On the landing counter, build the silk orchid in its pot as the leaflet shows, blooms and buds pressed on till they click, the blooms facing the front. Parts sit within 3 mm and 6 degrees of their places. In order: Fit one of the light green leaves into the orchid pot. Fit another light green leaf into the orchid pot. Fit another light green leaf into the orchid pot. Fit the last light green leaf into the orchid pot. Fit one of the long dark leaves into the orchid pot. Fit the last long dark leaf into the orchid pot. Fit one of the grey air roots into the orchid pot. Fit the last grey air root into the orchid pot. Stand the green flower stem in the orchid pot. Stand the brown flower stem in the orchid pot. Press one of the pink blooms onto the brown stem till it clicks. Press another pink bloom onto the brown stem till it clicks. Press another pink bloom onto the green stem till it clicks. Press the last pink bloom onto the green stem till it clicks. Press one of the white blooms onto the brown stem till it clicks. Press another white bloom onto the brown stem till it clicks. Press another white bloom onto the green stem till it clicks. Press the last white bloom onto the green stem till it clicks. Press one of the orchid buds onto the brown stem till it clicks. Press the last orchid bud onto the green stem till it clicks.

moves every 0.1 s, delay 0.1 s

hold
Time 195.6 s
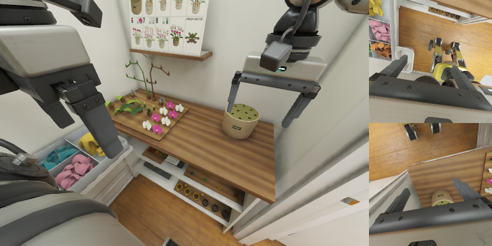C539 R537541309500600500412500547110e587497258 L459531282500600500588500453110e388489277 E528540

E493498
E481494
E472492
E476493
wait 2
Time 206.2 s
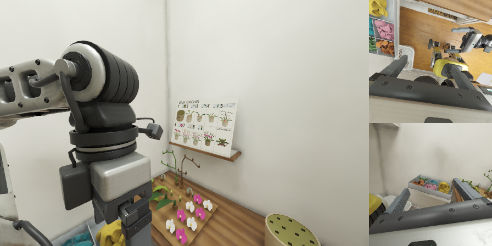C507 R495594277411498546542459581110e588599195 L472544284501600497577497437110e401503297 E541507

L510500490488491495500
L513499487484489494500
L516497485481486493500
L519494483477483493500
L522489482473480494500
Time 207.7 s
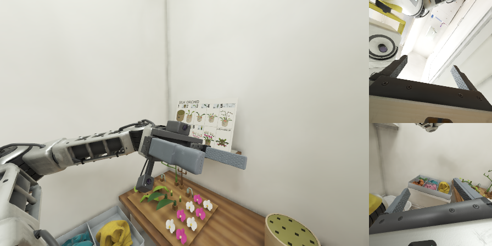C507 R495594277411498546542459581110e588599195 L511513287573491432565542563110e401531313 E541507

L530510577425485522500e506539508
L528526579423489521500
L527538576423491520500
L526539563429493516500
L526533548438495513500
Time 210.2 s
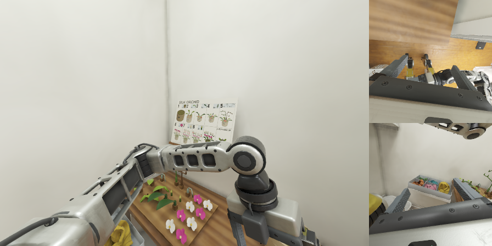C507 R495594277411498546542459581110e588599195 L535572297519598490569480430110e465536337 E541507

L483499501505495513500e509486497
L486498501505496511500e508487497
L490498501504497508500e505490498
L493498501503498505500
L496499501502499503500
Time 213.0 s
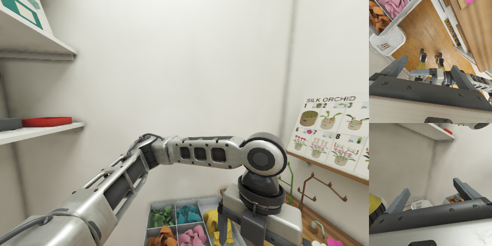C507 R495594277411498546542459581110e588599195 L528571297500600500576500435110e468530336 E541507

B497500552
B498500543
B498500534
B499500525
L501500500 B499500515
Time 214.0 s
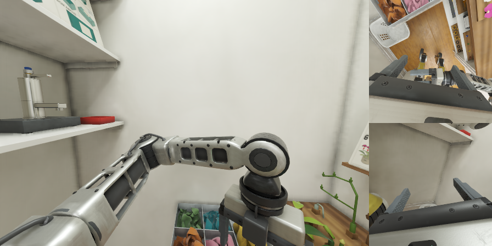C507 R496594278411498546542458581110e587599194 L528571297500600500576500435110e468530334 E541507

B554500500
B560500500
B562500501
B561500501
B556500500
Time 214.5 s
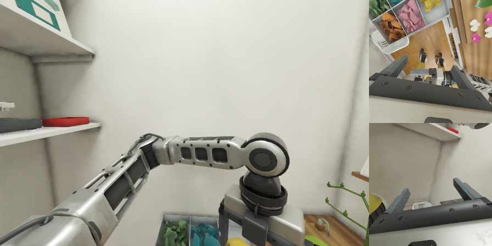C507 R495594277411498546542459581110e588598195 L528571297500600500576500435110e468530335 E541507

B549500500
B539500500
B528500500
B515500500
hold
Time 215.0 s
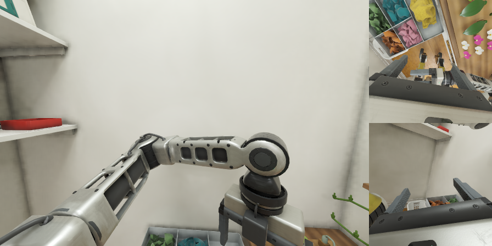C507 R495594277411498546542459581110e587598194 L528571297500600500576500435110e468530334 E541507

hold
hold
hold
hold
hold
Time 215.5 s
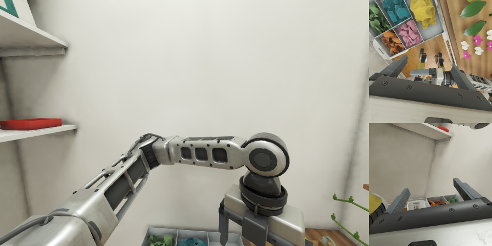C507 R495594277411498546542459581110e588599195 L528571297500600500576500435110e468530335 E541507

hold
B500500498
B500500493
B500500485
B500500477
B500500469
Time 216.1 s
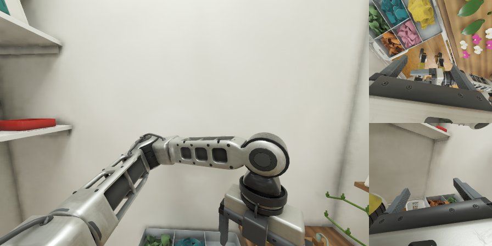C507 R495594277411498546542459581110e588599195 L528571297500600500576500435110e468530335 E541507

B500500462
B500500455
L501500499 B500500448
B500500442
B500500437
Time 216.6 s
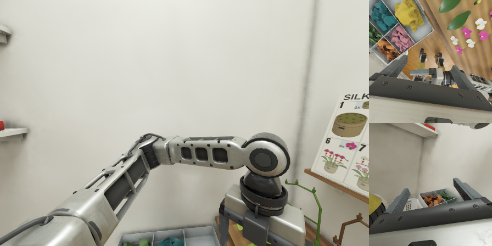C507 R495594277411498546542459581110e588599195 L528571297500600500576500435110e469530335 E541507

R501500500 B500500432
B500500428
B500500424
B500500421
B500500419
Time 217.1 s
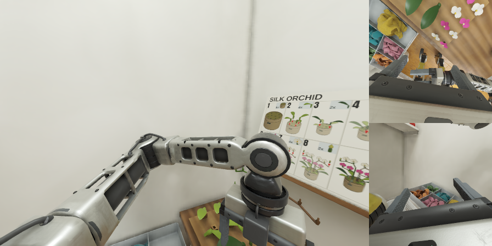C507 R496594277411498546542459581110e589598198 L528571297500600500576500435110e465530335 E541507

B500500418
B500500418
B500500418
B500500419
B500500421
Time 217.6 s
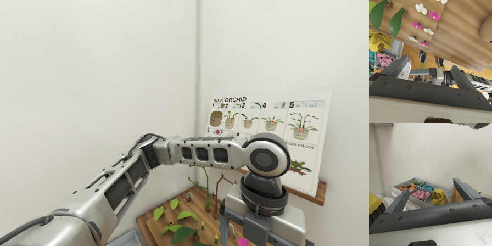C507 R496594277411498546542459581110e589598198 L528571297500600500576500435110e465530335 E541507

B500500423
B500500427
B500500431
B500500435
B500500440
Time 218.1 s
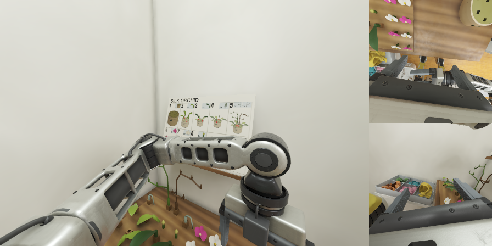C507 R496594277411498546542459581110e588598195 L528571297500600500576500435110e469530335 E541507

B500500447
R499500500 B500500453
B500500460
B500500467
B500500475
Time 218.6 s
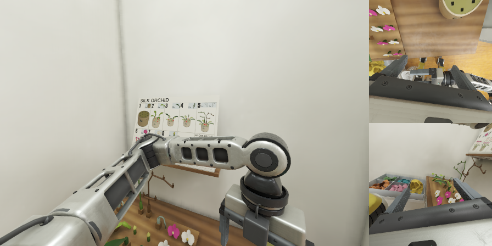C507 R495594277411498546542459581110e588599196 L528571297500600500576500435110e467530335 E541507

L499500501 B500500482
B500500490
hold
hold
E500501
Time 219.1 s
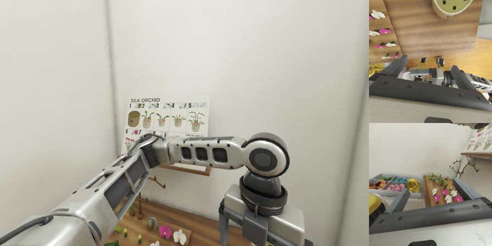C507 R495594277411498546542459581110e588599195 L528571297500600500576500435110e469530335 E541507

E497516
E491545
E485576
E481595
E481593
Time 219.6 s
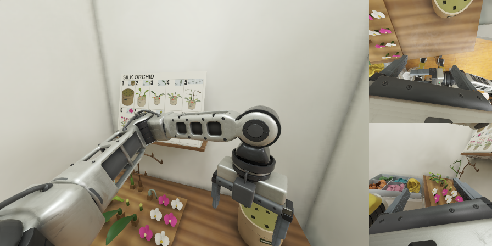C522 R493587278409498541538459583110e589592200 L524565300500600500579500439110e463523335 E538522

E486570
hold
hold
hold
hold
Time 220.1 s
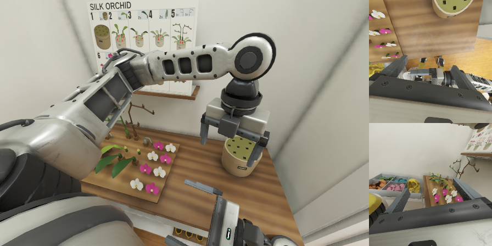C536 R490581280407498536534459585110e591586207 L521559303500600500582500443110e457518335 E535536

hold
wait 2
L490503504500501500460
L479506509499502501460
L466510512498504502460
L457513514498505504460
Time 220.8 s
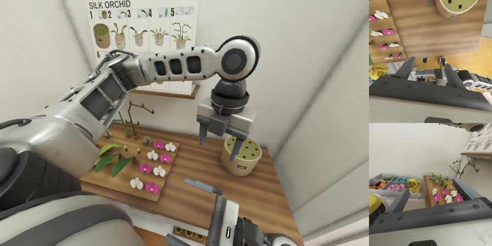C536 R490581280407498536534459585110e591586207 L512561306499600499580500440065e448521336 E535536

L452514515497505505460
L451514516496505505487
L451514516497505504500
L452515515497505504500
L452515515497505505500
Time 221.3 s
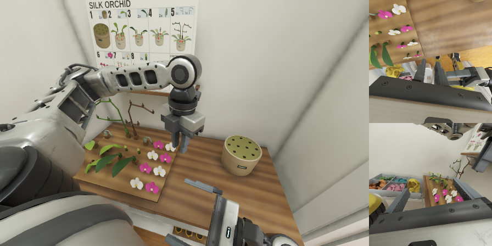C536 R490581280407498536534459585110e591586207 L486569315491599493574502433023e421528330 E535536

L451514516496505505500
L451514516496506504500
L452514516497506504500
L452514516497505505500
L452514516496505505500
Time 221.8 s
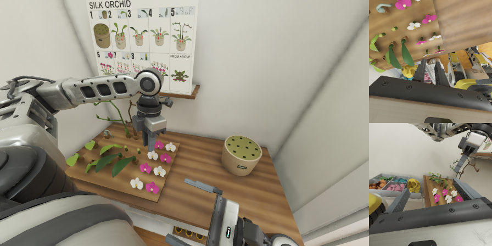C536 R490581280407498536534459585110e591586207 L462576322483598488567502426023e402530318 E535536

L451514515496505504500
L451515515496505504500
L451515514496505504500
L452515513496505504500e485498478
L451515512496505504500e486500480
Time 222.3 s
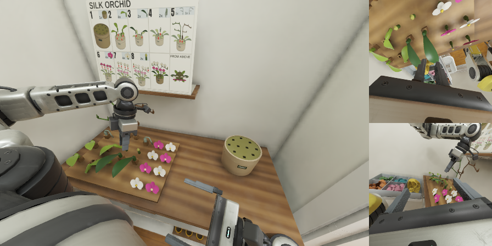C536 R490581280407498536534459585110e591586207 L435585330475595482560501420023e389529302 E535536

L451516511496505504500
L452517509496505504500
L452519507496505504500
L453522504496505503500
L455524500496505503500
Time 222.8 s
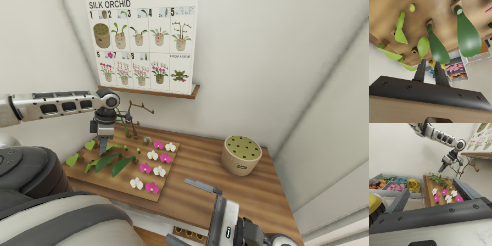C536 R490581280407498536534459585110e591586207 L408594335467591476553497415023e383528293 E535536

L463525495497504503500
L473524493498502503500e498501496
L483518493498501502500
L491511495
L497505496500500501500
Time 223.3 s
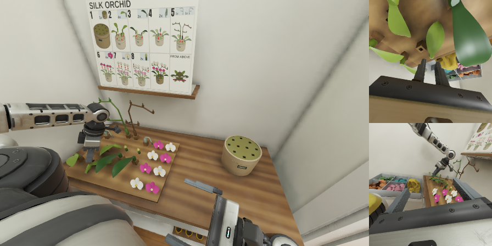C536 R490582280407498536534459585110e591586207 L392606332462588473548494413023e382527290 E535536

hold
L501500500
hold
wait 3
L497508498500501499500
L493515496
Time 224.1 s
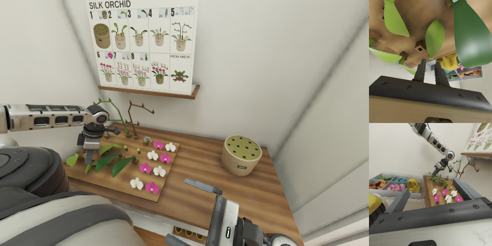C536 R490582280407498536534459585110e591586207 L392607331461588473549495413023e382527289 E535536

L491518495
L493517495
L495513496
L497507498
L498503499
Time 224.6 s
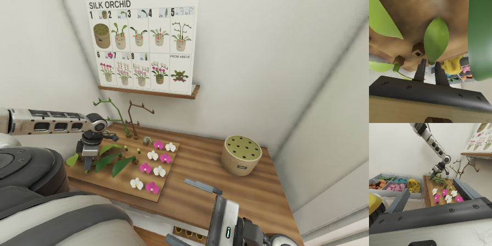C536 R490582280407498536534459585110e591586207 L388615329462588473548494412023e382527290 E535536

hold
hold
L500500500500500500477
hold
hold
hold
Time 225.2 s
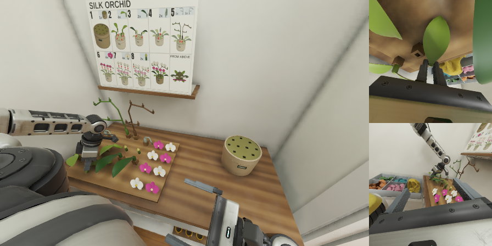C536 R490582280407498536534459585110e591586207 L388616329462588473548494412014e382527290 E535536

hold
hold
L499491501
L499481503
L499473506501500499500
L500469510
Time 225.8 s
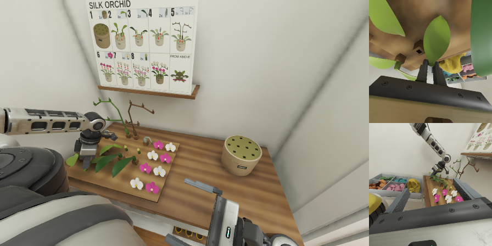C536 R490582280407498536534459585110e591586207 L388611330462589474548495412014e381526287 E535536

L508468511501500498500e498503495
L519470511501500497500
L532472510502500497500
L542475509502500496500
L549479507502500495500
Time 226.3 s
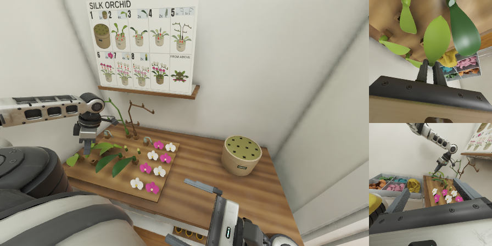C536 R490582280407498536534459585110e591586207 L395596335465591476547495412014e381527287 E535536

L552483504502500495500
L553487502503500495500
L554489501503500495500
L554489500503500495500
L555490500503500495500
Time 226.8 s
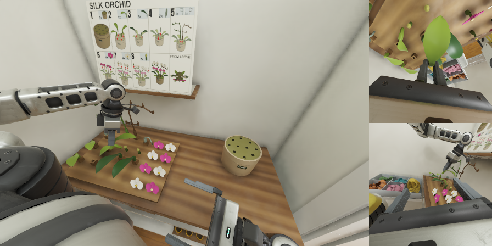C536 R490582280407498536534459585110e590586207 L423587337473595481547496412014e386529298 E535536

L555491498502500495500
L554491497502500495500
L554491496503500495500
L554492495503500495500
Re501500500 L555493495503501495500e532500528
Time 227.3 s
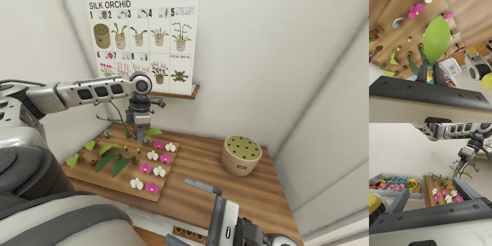C536 R490582280407498536534459585110e591586207 L456581336483598487546497411014e401531317 E535536

L555494496503501495500e535498527
L555494497503500495500
L555496497502500494500
L555497498503500494500
L555498499503500495500
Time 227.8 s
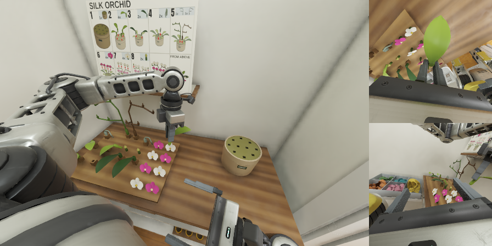C536 R490582280407498536534459585110e591586207 L484578334490599492545497411014e418531328 E535536

L556499501503500495500
L556501503503500495500e545497512
L555503505503501495500
L555504507503501495500
L554506508503500495500
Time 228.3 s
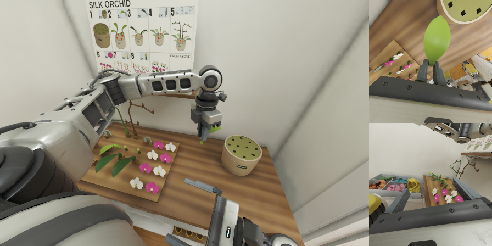C536 R490581280407498536534459585110e591586208 L514577335499600497545498411014e443531336 E535536

L554507510504500495500
L553508512504500494500
L553509513504501494500
L552510515503501495500
L551511516503500495500
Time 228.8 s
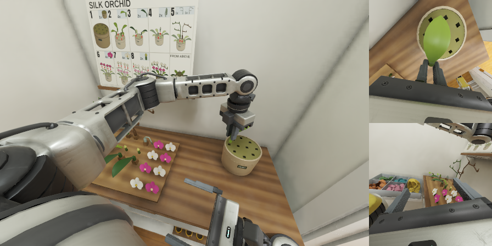C536 R490581280407498536534459585110e591586208 L547582341509600503544499410014e473533333 E535536

L545511515504500495500
L537510513504500496500
L526509510
L515507507501500498500
L506503505
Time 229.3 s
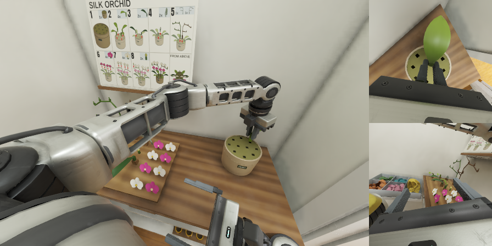C536 R490581280407498536534459585110e591586208 L566586347514599507544500410014e488535326 E535536

hold
hold
hold
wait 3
L499504501501501500500
L499506501501502501500
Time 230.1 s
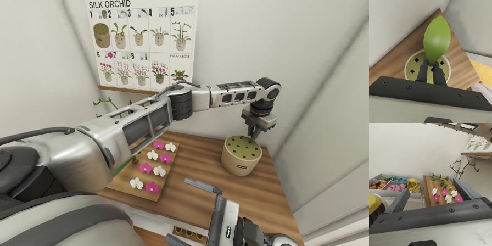C536 R490581280407498536534459585110e591586208 L568587348516598508544500410014e489536326 E535536

L499505500
L500503499500501500500e500496501
L500506500e500498501
L500510501e499506499
L500513500e500508499
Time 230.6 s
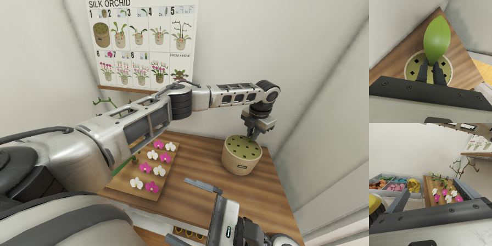C536 R490581280407498536534458585110e591586207 L567590349515598508542501409014e489536326 E535536

L500514500
L500510500
L500506501
hold
hold
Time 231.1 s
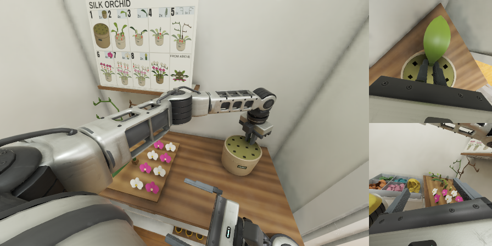C536 R490581280407498536534458585110e591586208 L568596349516598508542501409014e489539325 E535536

hold
L500502500500500500511
hold
hold
hold
hold
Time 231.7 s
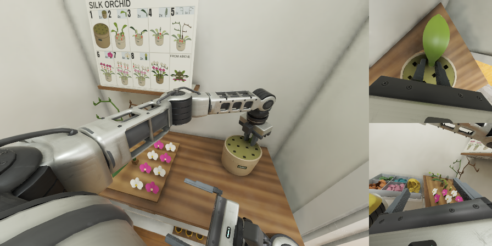C536 R490581280407498536534459585110e591586208 L567596349516598508542501409025e489539325 E535536

L500500500
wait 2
L499492499
L496484499
L488481500
R500500500 L478484500501500500500
L464488499
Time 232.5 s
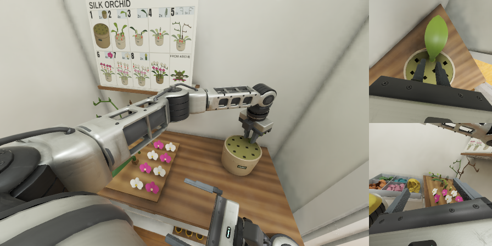C536 R490581280407498536534459585110e591586208 L565591348516598508542501409025e486537327 E535536

L453492497
L447495496500500499500e444498516
L446498495e442498511
L446501494500500499500e445498506
L446503494e445501501
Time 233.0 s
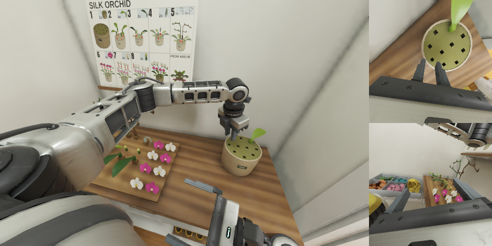C536 R490581280407498536534459585110e591586207 L540587347517598510542502409025e459535336 E535536

L446504495501500500500e444503496
L446505495501500500500e445500492
L446506496500500499500
L446507497500500499497
L446507497
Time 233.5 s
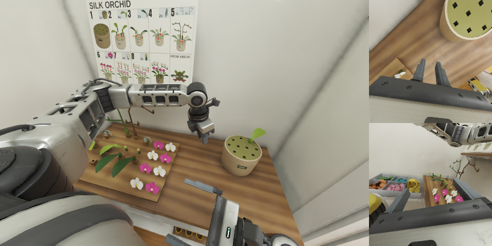C536 R490581280407498536534459585110e591586207 L508589344519597512542503409025e422535330 E535536

L447507498501500500500
L447508499501500499500
L446508500
L446508501
L447509502501500500500
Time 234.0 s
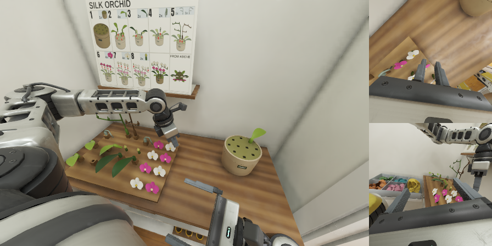C536 R490581280407498536534459585110e591586207 L482593343521597513542503409022e401533316 E535536

L447509504501500499500
L447508505501500499500
L447508507e478489462
L447508508501500499500e483493464
L448507510
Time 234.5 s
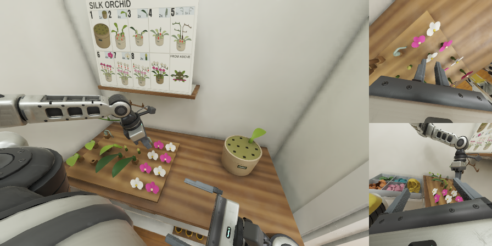C536 R490581280407498536534459585110e591586207 L452597345522596515542504409022e384527295 E535536

L448506512501500499500
L448506514
L448506514501500500500
L449507516e497503491
L451508517501500499500
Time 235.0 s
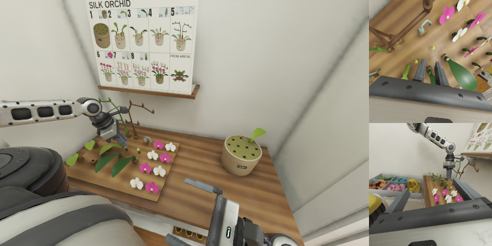C536 R490581280407498536534459585110e591586207 L421601352524596517542505410022e379524281 E535536

L459509517
L468510515
L482510512
L492509507
L498505503
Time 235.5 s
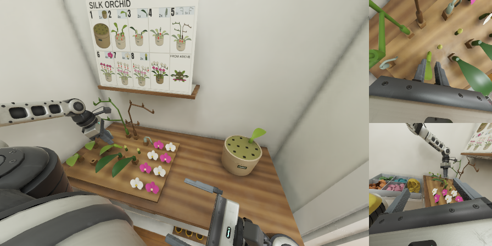C536 R490581280407498536534459585110e591586207 L404606359525595517542505410022e380526284 E535536

hold
L500500500
hold
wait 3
L502508501
L504516502501500501500
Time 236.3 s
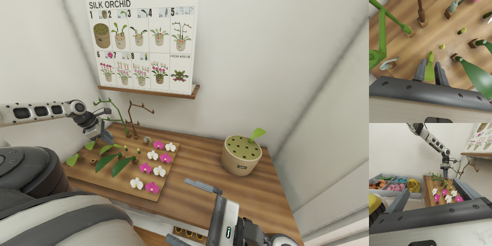C536 R490581280407498536534459585110e591586207 L403607360525595517542505410022e380527285 E535536

L505520503
L505518503
L503513502
L502509501
L501504501
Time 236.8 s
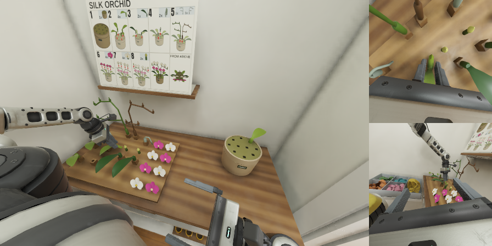C536 R490581280407498536534459585110e591586207 L406616361524595518542506410022e382528289 E535536

hold
hold
L500500500500500500478
hold
hold
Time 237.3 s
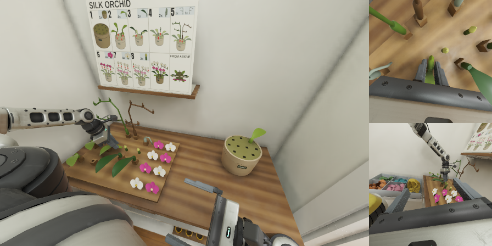C536 R490581280407498536534459585110e591586207 L406617362524595518543507410014e382528290 E535536

hold
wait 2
L500491499
L501481497
L506473492501501501500
L514469487502504503500e493493478
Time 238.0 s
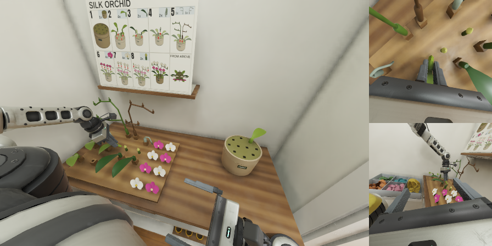C536 R490581280407498536534459585110e591586207 L406613361524595518543507410014e381527288 E535536

L525468483503508505500e494493479
L534471481504511506500e496493484
L541475481504514507500e499495494
L545479482503515507500
L548483484503515507500
